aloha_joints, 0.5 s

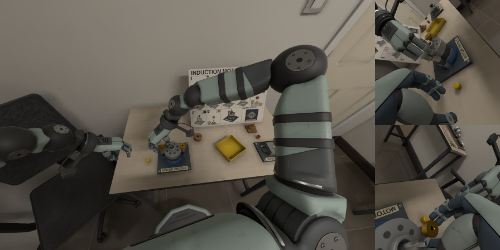R joints 130 21 49 111 12 -31 -87, 401 11 106, 1 0 -100, -21 98 0, 29, tips 13 19 104, 20 60 106, 5 60 106, -8 34 55. L joints 144 53 36 123 28 -29 -93, 402 164 110, -1 0 -100, -18 98 0, 31, tips 13 -17 104, 20 -61 106, 5 -61 105, -8 -33 55. Torso joints 634. Base. Head -16 51. Camera 127 -21 561, 61 -18 -78, -28 -96 0
[2.512, 0.930, 0.624, 2.150, 0.493, -0.498, -1.621, 0.38, 0.013, -0.017, 0.104, 0.020, -0.061, 0.106, 0.005, -0.061, 0.105, -0.008, -0.033, 0.055, 2.274, 0.364, 0.850, 1.930, 0.215, -0.539, -1.514, 0.36, 0.013, 0.019, 0.104, 0.020, 0.060, 0.106, 0.005, 0.060, 0.106, -0.008, 0.034, 0.055, 0.634, 0.000, 0.000, 0.000, -0.282, 0.885]

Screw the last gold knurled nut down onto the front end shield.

[2.513, 0.932, 0.624, 2.151, 0.494, -0.498, -1.621, 0.38, 0.013, -0.017, 0.104, 0.020, -0.061, 0.105, 0.005, -0.061, 0.105, -0.008, -0.033, 0.055, 2.260, -0.005, 0.674, 1.529, 0.015, -1.268, -2.234, 0.36, 0.012, 0.019, 0.104, 0.020, 0.060, 0.106, 0.005, 0.060, 0.106, -0.008, 0.033, 0.054, 0.634, 0.000, 0.000, 0.000, -0.282, 0.885]
